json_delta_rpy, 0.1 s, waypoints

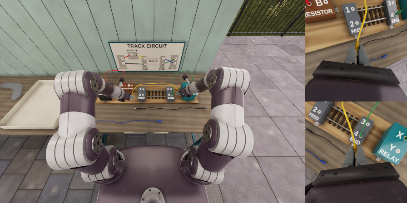R 545 -197 163, 46 33 -82, 65 -76 6, 12. L 502 164 164, 44 -35 -83, -45 -88 13, 12. Base. Camera 16 0 780, 59 0 -81, 1 -100 0

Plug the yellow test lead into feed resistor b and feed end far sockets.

{"right": {"position": {"x": 30.1, "y": 49.8, "z": -4.2}, "rotation": {"roll": 8.0, "pitch": -4.9, "yaw": 0.7}, "grip": 0.00}, "left": {"position": {"x": 40.5, "y": 30.8, "z": -0.2}, "rotation": {"roll": -5.7, "pitch": -6.8, "yaw": 3.8}, "grip": 0.00}, "base": {"forward": -0.1, "left": -0.6, "turn_left": 0.0}}
